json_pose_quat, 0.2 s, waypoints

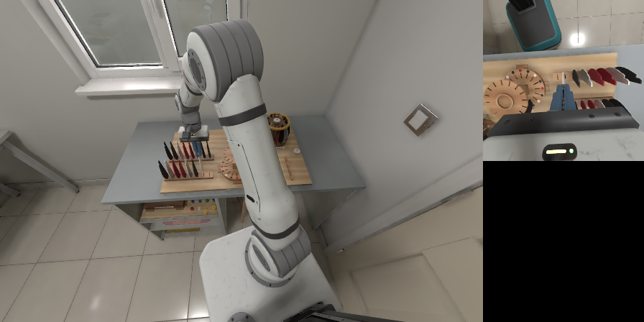R 519 128 197, -17 6 -98, 26 96 1, 2. Base. Head -20 52. Camera -5 124 760, 58 -22 -78, -35 -94 0
{"arm": {"position": [0.519, 0.128, 0.197], "rotation": [0.089, -0.132, -0.987, -0.017], "gripper": 0.002}, "base": [0.000, 0.000, 0.000], "head": [-0.355, 0.902]}

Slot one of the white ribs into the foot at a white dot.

{"arm": {"position": [0.504, 0.098, 0.239], "rotation": [0.071, -0.084, -0.994, -0.018], "gripper": 0.000}}
